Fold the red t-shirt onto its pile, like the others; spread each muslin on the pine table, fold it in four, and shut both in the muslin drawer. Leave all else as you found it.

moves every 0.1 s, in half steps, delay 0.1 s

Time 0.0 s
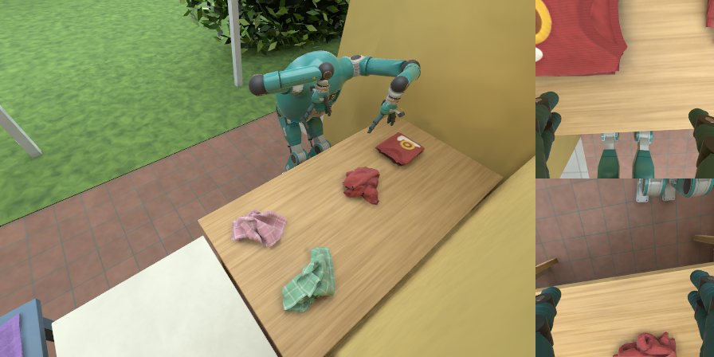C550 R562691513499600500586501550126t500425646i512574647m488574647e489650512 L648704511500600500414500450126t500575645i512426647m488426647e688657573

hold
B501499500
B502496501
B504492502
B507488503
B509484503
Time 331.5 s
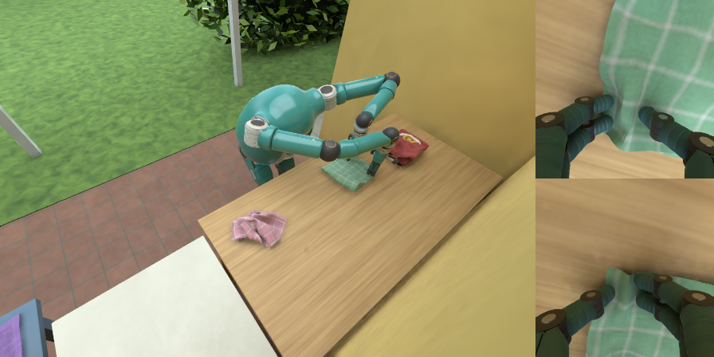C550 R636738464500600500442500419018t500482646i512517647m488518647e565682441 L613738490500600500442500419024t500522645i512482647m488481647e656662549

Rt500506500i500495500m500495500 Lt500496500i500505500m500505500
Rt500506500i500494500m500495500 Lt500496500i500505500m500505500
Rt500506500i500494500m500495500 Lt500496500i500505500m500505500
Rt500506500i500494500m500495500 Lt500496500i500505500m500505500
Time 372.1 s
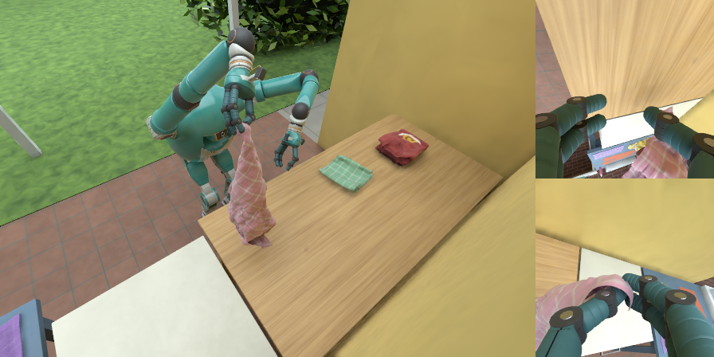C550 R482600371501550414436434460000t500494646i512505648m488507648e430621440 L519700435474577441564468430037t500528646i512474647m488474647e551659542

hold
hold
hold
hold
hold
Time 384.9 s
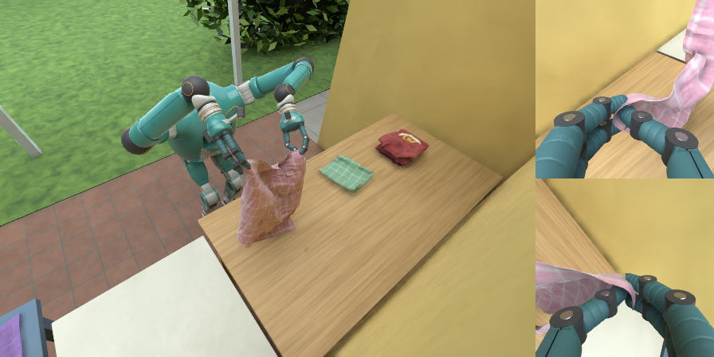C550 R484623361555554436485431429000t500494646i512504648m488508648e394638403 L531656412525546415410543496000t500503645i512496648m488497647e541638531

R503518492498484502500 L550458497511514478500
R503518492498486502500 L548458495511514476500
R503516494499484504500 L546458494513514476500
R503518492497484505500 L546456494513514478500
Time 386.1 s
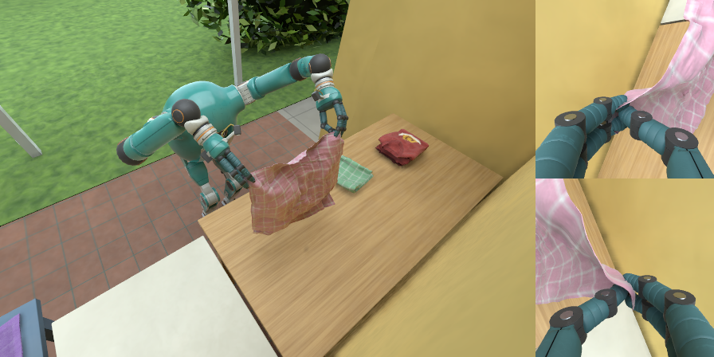C550 R486632357567556451510428431000t500494646i512504647m488507648e389646398 L556632408523556420436570531000t500503645i512497647m488497647e535635520

L500500500
hold
hold
hold
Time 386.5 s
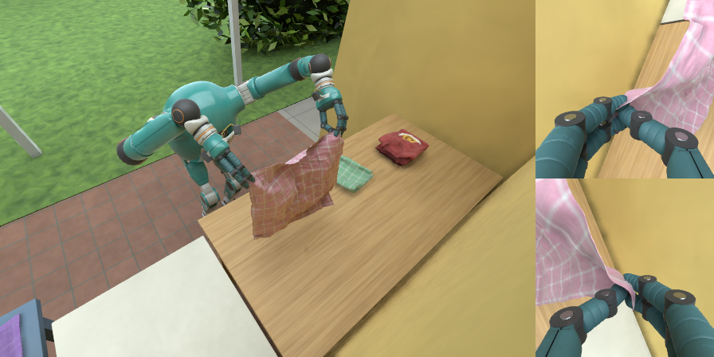C550 R486632357567556451510428431000t500494646i512504647m488507648e389646398 L557632408523556420436571531000t500503645i512497647m488497647e535635520

hold
hold
hold
hold
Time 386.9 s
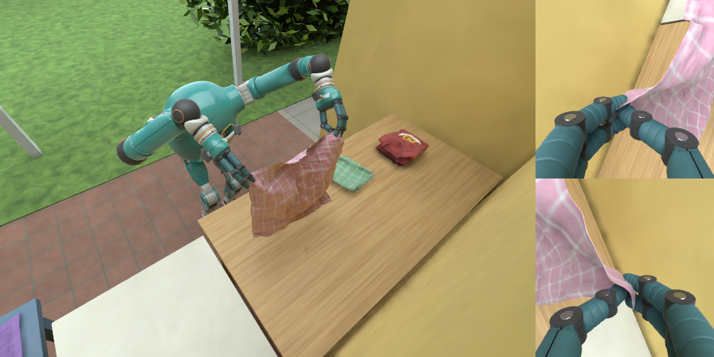C550 R486632357567556451510428431000t500494646i512504647m488507648e389646398 L556632408523556420436571531000t500503645i512497647m488497647e535635520

hold
hold
hold
hold
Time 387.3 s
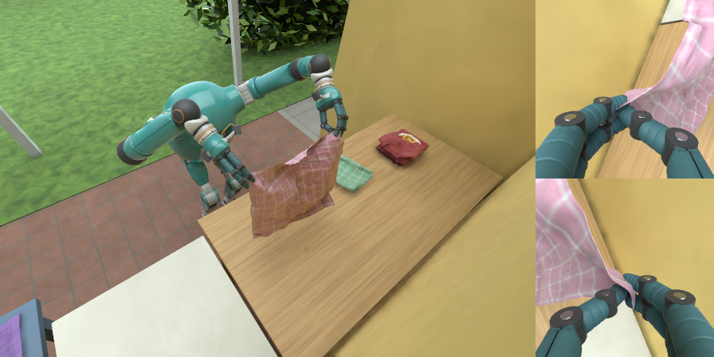C550 R486632357567556451510428431000t500494646i512504647m488507648e389646398 L556632408523556420436571531000t500503645i512497647m488497647e535635520

hold
hold
hold
hold
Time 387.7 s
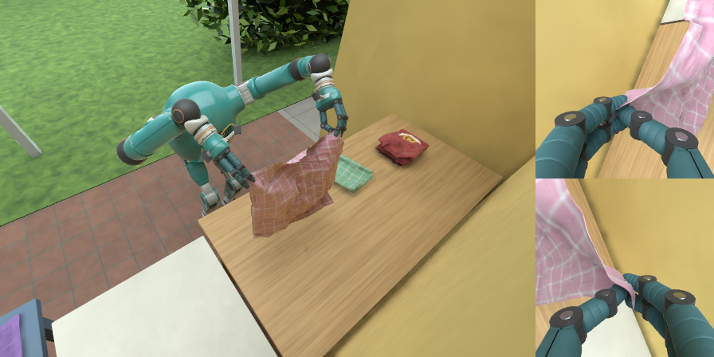C550 R486632357567556451510428431000t500494646i512504647m488507648e389646398 L557632408523556420436571531000t500503645i512497647m488497647e535635520

hold
hold
hold
hold
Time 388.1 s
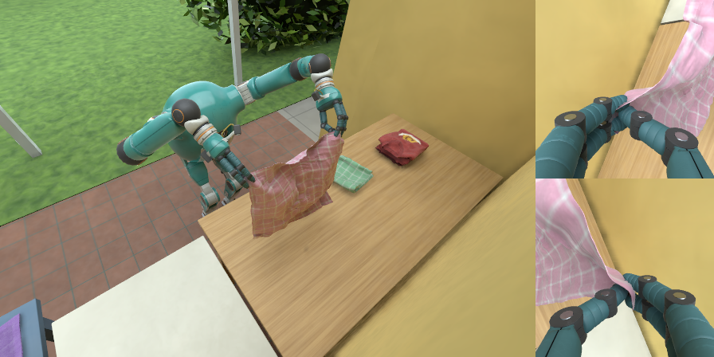C550 R486632357567556451510428431000t500494646i512504647m488507648e389646398 L557632408523556420436571531000t500503645i512497647m488497647e535635520

hold
hold
hold
hold
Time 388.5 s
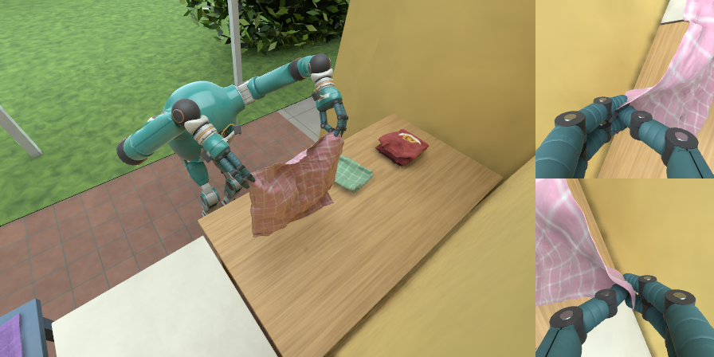C550 R486632357567556451510428431000t500494646i512504647m488507648e389646398 L557632408523556420436571531000t500503645i512497647m488497647e535635520

hold
hold
B502500500
B510500500
B522499500
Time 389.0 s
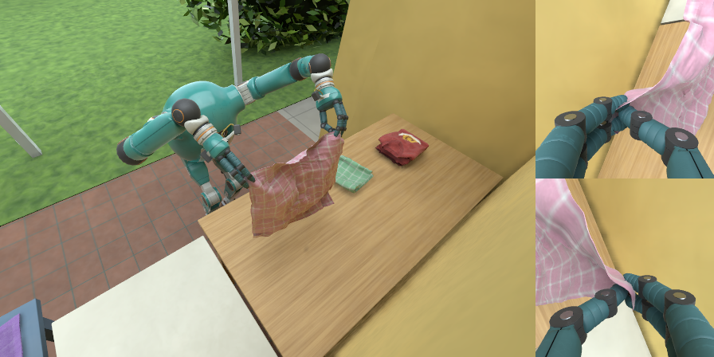C550 R486632357567556451510428431000t500494646i512504647m488507648e390646398 L557632408523556420436571531000t500503645i512497647m488497647e535635520

B534498500
B546497500
B554496500
B560496501
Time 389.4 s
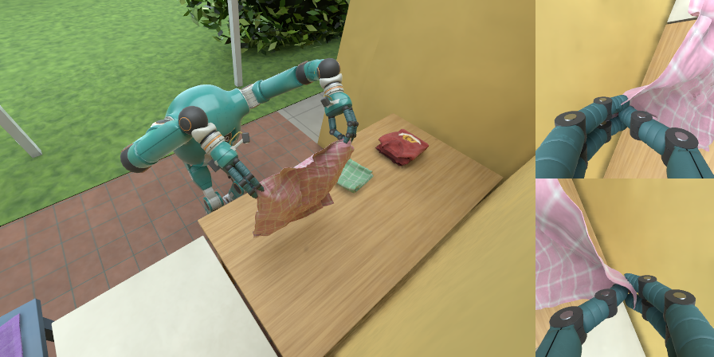C550 R494632346567556451510428431000t500494646i512504647m488507648e397646387 L564632398524556420436571530000t500503645i512497647m488497647e543635509

B563496501
B564496500
B561496500
B556496500
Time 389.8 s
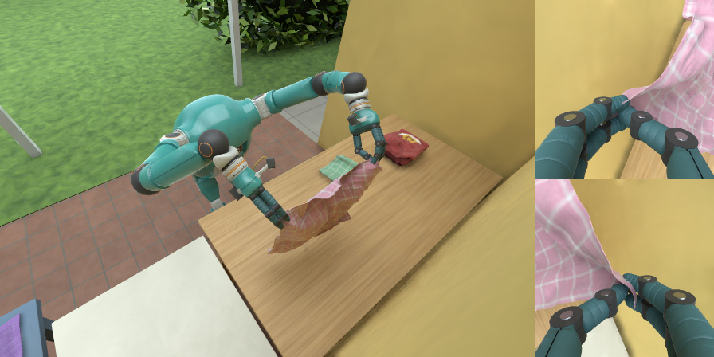C550 R510632324567556451510428431000t500494646i512504647m488507648e413646365 L581632376524556420436571531000t500503645i512497647m488497647e559635487

B549497500
B539498500
B527498500
L497496506500500500500 B514499500
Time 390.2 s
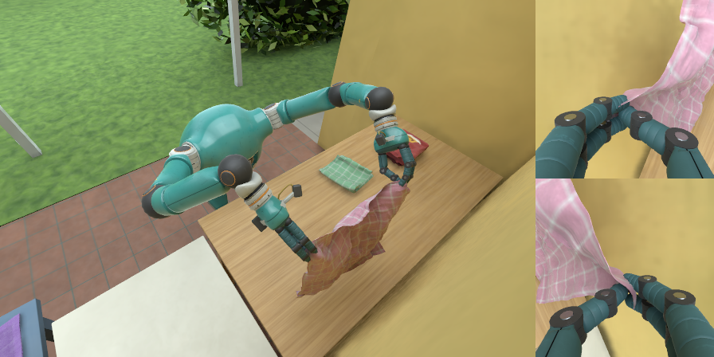C550 R523633306567556452510428431000t500494646i512504647m488507648e426646347 L594633357523556421436570531000t500503645i512497647m488497647e572635470

hold
hold
hold
hold
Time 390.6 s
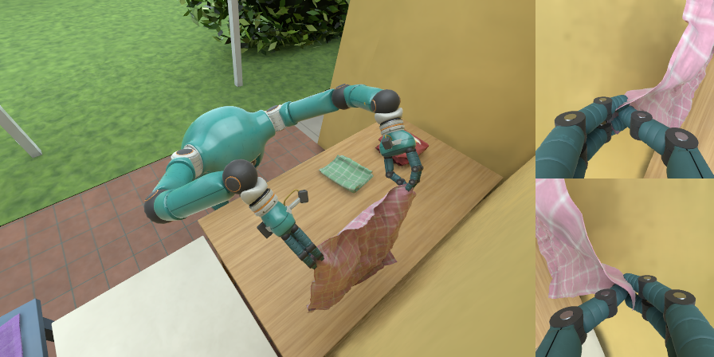C550 R525632304567556451510428431000t500494646i512504647m488507648e428646344 L595632355523556421436570531000t500503645i512497647m488497647e574635467

hold
hold
hold
hold
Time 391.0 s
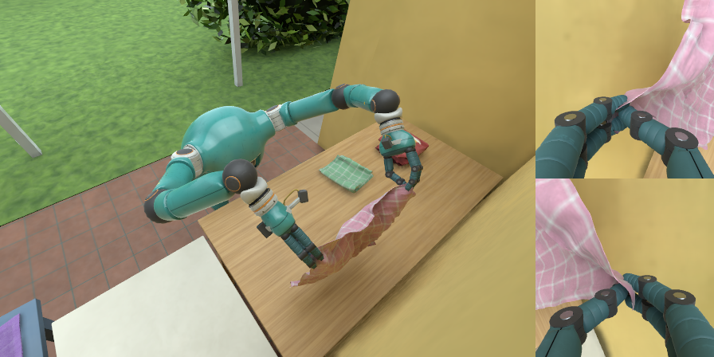C550 R525632304567556451510428431000t500494646i512504647m488507648e428646344 L595632355523556421436570531000t500503645i512497647m488497647e574635467

hold
hold
hold
hold
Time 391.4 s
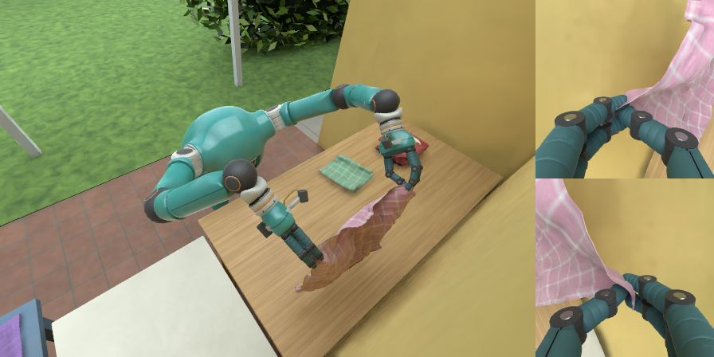C550 R525632304567556451510428431000t500494646i512504647m488507648e428646344 L595632355523556421436570531000t500503645i512497647m488497647e574635467

hold
hold
hold
hold
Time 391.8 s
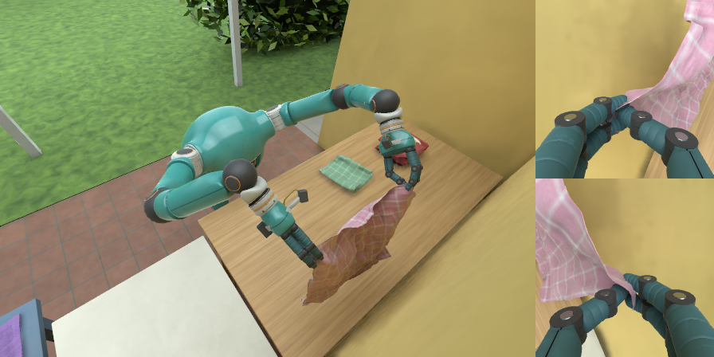C550 R525632304567556451510428431000t500494646i512504647m488507648e428646344 L595632355523556421436570531000t500503645i512497647m488497647e574635467

hold
hold
hold
hold
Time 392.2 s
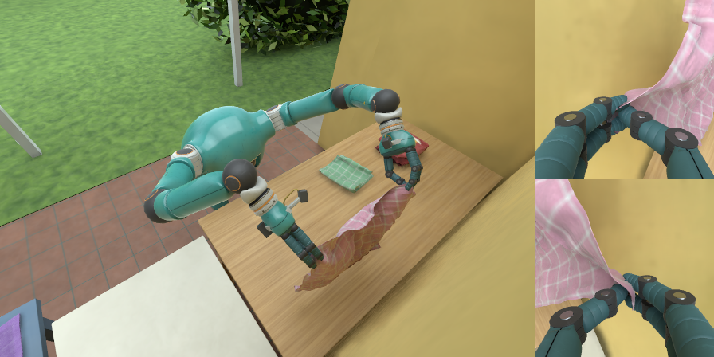C550 R525632304567556451510428431000t500494646i512504647m488507648e428646344 L595632355523556421436570531000t500503645i512497647m488497647e574635467

hold
hold
hold
hold
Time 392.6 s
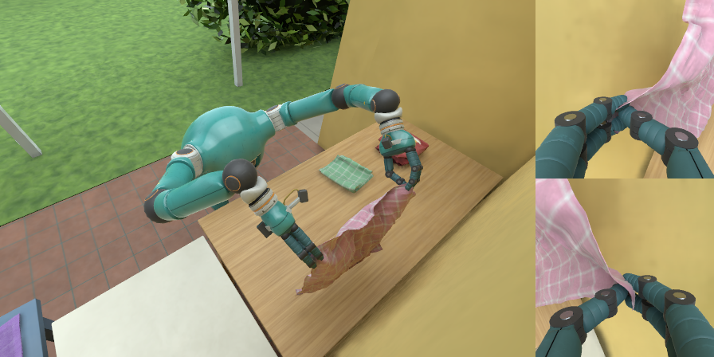C550 R525632304567556451510428431000t500494646i512504647m488507648e428646344 L595632355523556421436570531000t500503645i512497647m488497647e574635467

hold
hold
hold
hold
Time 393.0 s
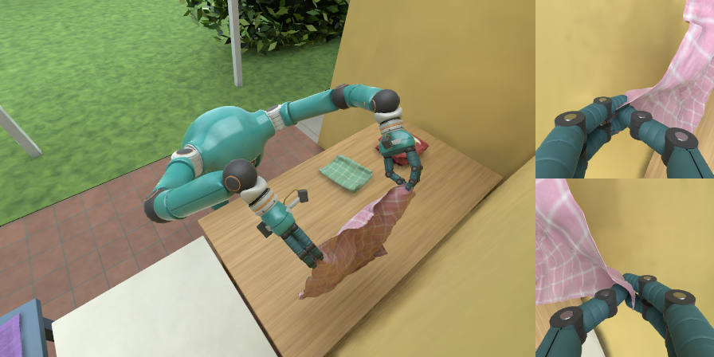C550 R525632304567556451510428431000t500494646i512504647m488507648e428646344 L595632355523556421436570531000t500503645i512497647m488497647e574635467

hold
hold
hold
hold
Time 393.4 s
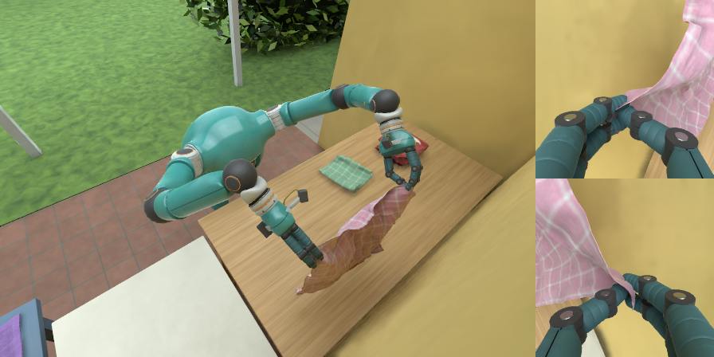C550 R525632304567556451510428431000t500494646i512504647m488507648e428646344 L595632355523556421436570531000t500503645i512497647m488497647e574635467

hold
hold
hold
hold
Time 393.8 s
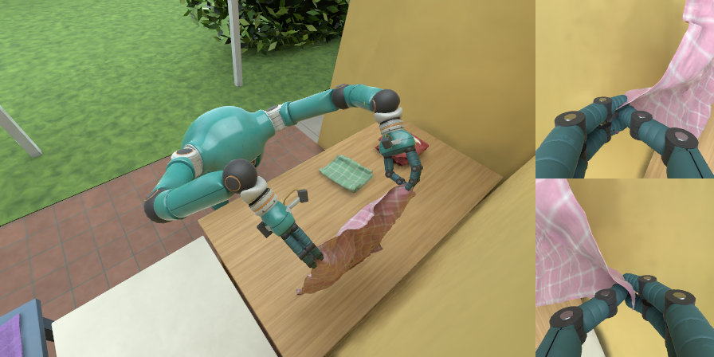C550 R525632304567556451510428431000t500494646i512504647m488507648e428646344 L595632355523556421436570531000t500503645i512497647m488497647e574635467

hold
hold
hold
hold
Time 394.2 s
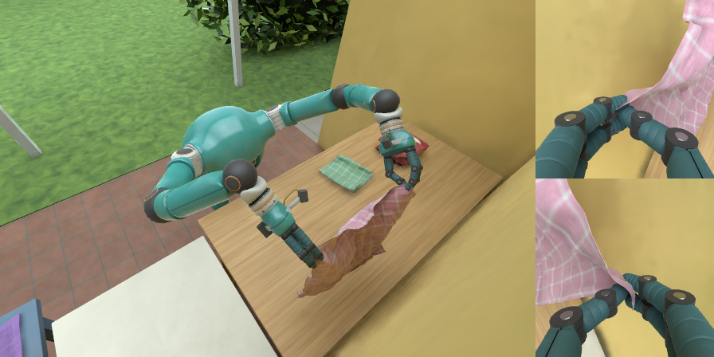C550 R525632304567556451510428431000t500494646i512504647m488507648e428646344 L595632355523556421436570531000t500503645i512497647m488497647e574635467

hold
hold
hold
hold
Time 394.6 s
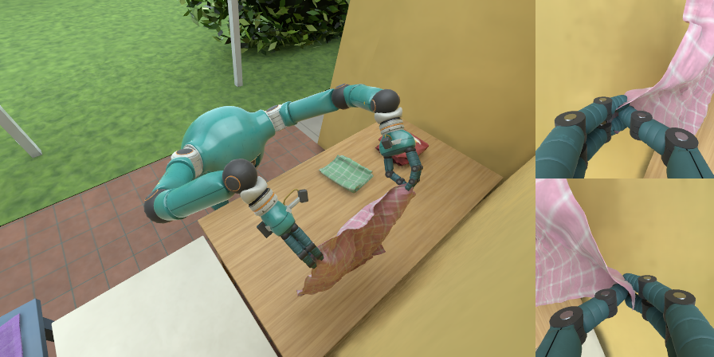C550 R525632304567556451510428431000t500494646i512504647m488507648e428646344 L595632355523556421436570531000t500503645i512497647m488497647e574635467

hold
hold
R499522504501498504500 L501522508504500499500
R495544511501496508500 L504546516508502499500
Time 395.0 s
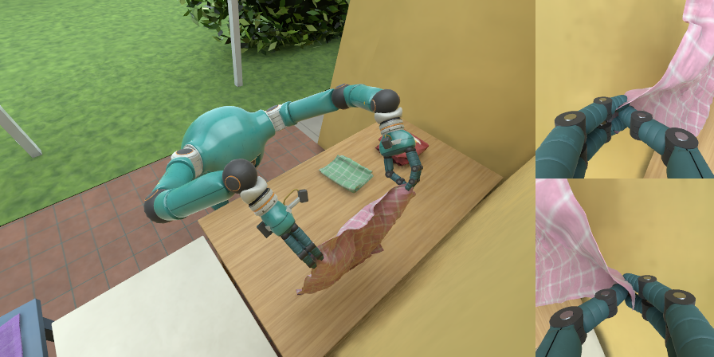C550 R525632304567556451510428431000t500494646i512504647m488507648e428646344 L595632355523556421436570531000t500503645i512497647m488497647e574635467

R494554513501496510500 L505556520508502501500
R492552515501498510500 L501552520508502501500
R490552516503498510500 L499550520510502501500
R490548518503496510500 L495548521510502501500
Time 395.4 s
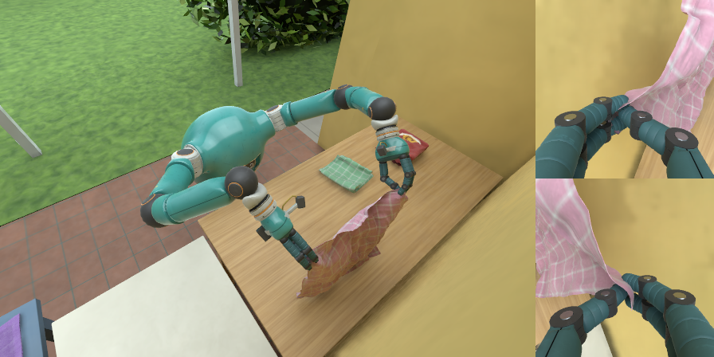C550 R524643306565560453516429431000t500494646i512504648m488507648e425650343 L596643359523560424436568535000t500503645i512497647m488497647e577638471

R491546519503496510500 L491548521508502501500
R487544522503498510500 L489546524508502501500
R485544524503500510500 L485542524510502503500
R484542527505500509500 L482540527510502503500
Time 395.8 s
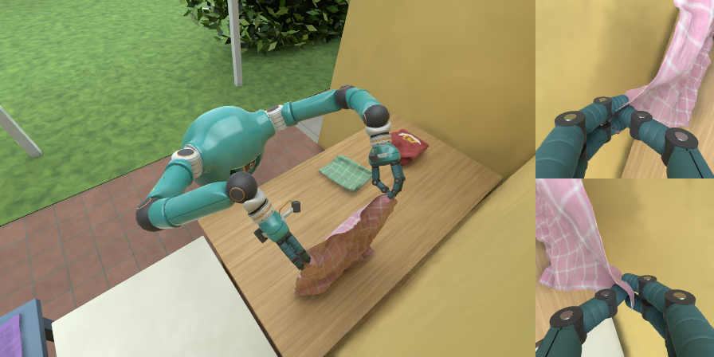C550 R521652310562565456522432430000t500494646i512504648m488507648e421653341 L594652363521565427436566540000t500503645i512497647m488497647e580641476

R480540529506498511500 L480540529510502503500e506502525
R478540531505498509500 L480542531510502503500
R478538533503500510500 L478538531510502503500
R476538534503500510500 L476538534510502503500
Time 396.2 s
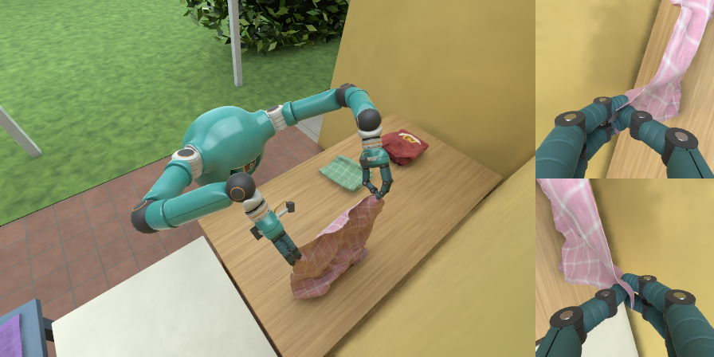C550 R517662317557571458528436428000t500494646i512504648m488507648e417655341 L589662370519571432436561546000t500503645i512496647m488497647e582642481

R476538534505500509500 L474538534508502503500
R474536534505500509500 L474538534508502503500
R475536536505498509500 L474538534510500503500
R477538536505498509500 L474538534510500503500
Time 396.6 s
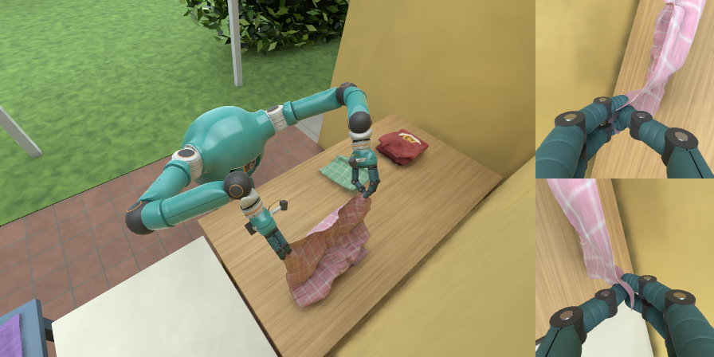C550 R511671324551576460532440426000t500494646i512504648m488507648e413656341 L584671378517576437435557551000t500503645i512496647m488497647e583643486

R476540534505500509500e482500502 L476538534510502503500
R476538532503500510500 L478540533510502503500
R478536531505500509500 L478540533510502503500
R478540531505498509500 L478538531510502503500
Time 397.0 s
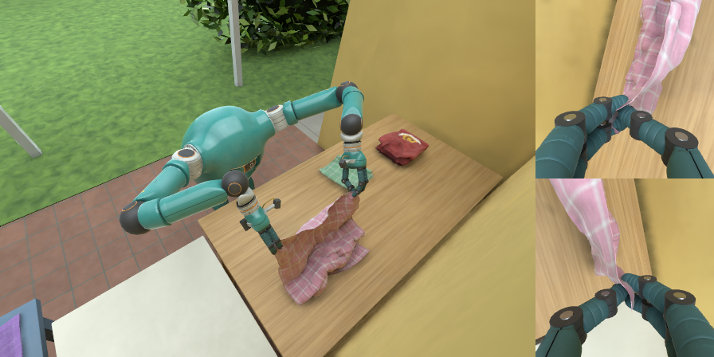C550 R505679332546580463536445425000t500494646i512504648m488507648e409656341 L578679385515580442434552555000t500503645i512496647m488497647e584645490

R478540531505498509500 L478538529508502503500e500502516
R478540531508500511500 L478540531508502503500
R478540533508500511500 L478538531510502503500
R480538531505498509500 L478538531510502503500
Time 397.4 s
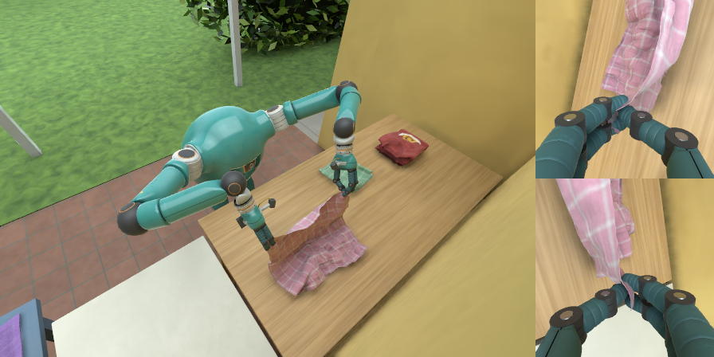C550 R500688339540585467540451423000t500494646i512504648m488507648e407658341 L573688392512584447434547559000t500502645i512496647m488497647e585646494

R478538531505498509500 L478540531510502503500
R478540531505500509500 L478540531510500503500
R478540531505500509500 L478540531508500503500
R478538531505500509500e494500501 L478538531508502503500
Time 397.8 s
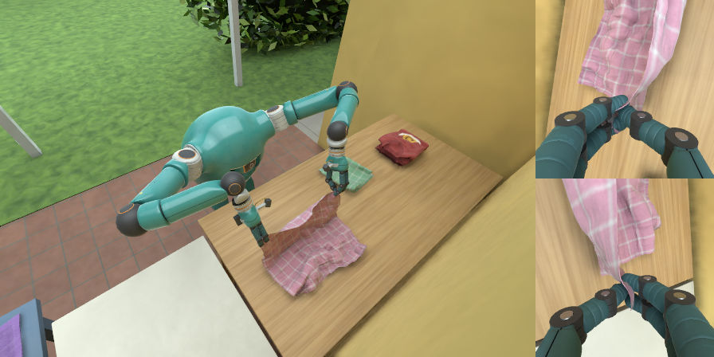C550 R495696346535589470544457421000t500494646i512504648m488507648e405660341 L568696399510588454434541563000t500502645i512496647m488497647e585648496

R478538531507500509500 L478538531510502503500
R480538531507498509500 L478538531510502503500
R480540531506498511500 L478540531510502501500
R478540533506500511500 L478540531510502501500
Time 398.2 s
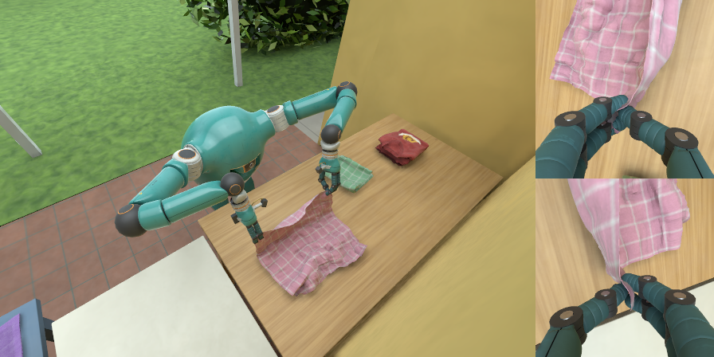C550 R491703352529592474547462420000t500494646i512504648m488507648e404660341 L564704405508591459434536566000t500502645i512496648m488497647e586649498

R478538531508498511500 L478540531510502503500e500502502
R478540531508498513500 L478540531513502504500
R478540531508498513500 L478538529513502504500
R480540531508500513500 L478540529512502502500
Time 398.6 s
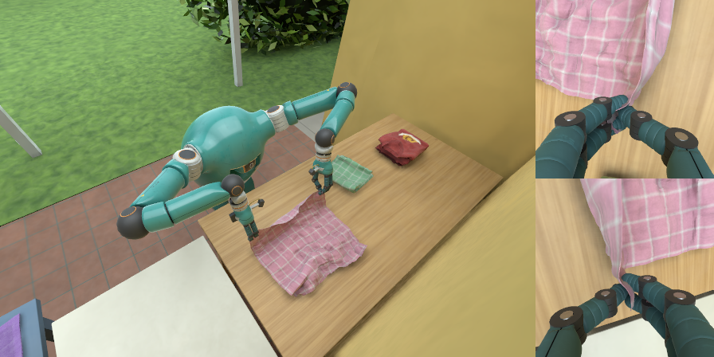C550 R485713359521596479551471419000t500494646i512504648m488507648e405662340 L558713413506594467434529570000t500502645i512496648m488497647e586650499

R480540531508500513500 L478540531512502502500
R480540531508498515500 L476540532512502502500
R478538531508498515500e516504496 L478538531512502502500
R478538531508498513500e518508498 L478538531512502502500
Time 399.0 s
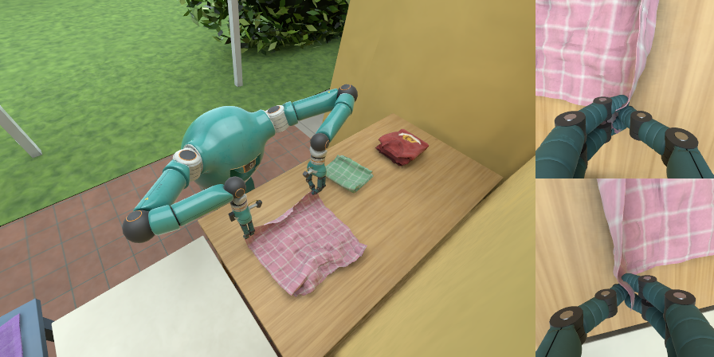C550 R480722366511598484554481418000t500494646i512504648m488507648e409665339 L553722419504597476435521573000t500502645i512496648m488497647e587652497

R478538531508498511500e515514494 L478540531512502502500e500502486
R478540531508500511500e513516494 L478540531512502502500
R478540531510500511500 L476538530512502502500
R480536529509500509500 L478536529510500503500
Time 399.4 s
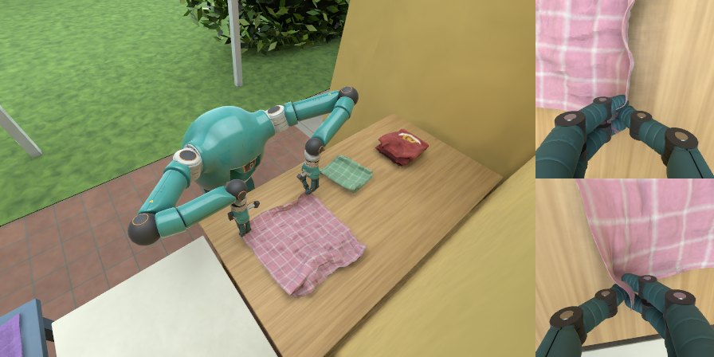C550 R475730373502599490556491418000t500495646i512504648m488507648e412667338 L548731426502599485436513575000t500502645i512496648m488497647e587653494

R488522518505500505500 L486522518506500501500
hold
hold
R498500500 L500500500
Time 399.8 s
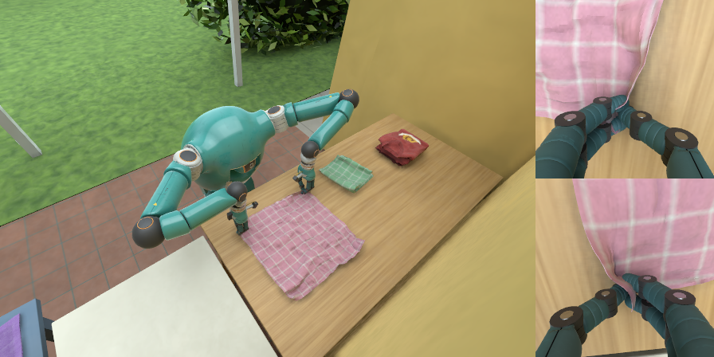C550 R472735377497600494557496418000t500495646i512504648m488507648e413670337 L545736430501599489436509576000t500502645i512496648m488497647e588654492

hold
R500502500t500521488i500483491m500482491 Lt500483490i500517491
Rt500511492i500492494m500490494 Lt500492494i500508494m500507495
Rt500493498i500509498m500507498 Lt500511500i500491498m500490499
Rt500480499i500521499m500518499 Lt500524501i500479499m500479500
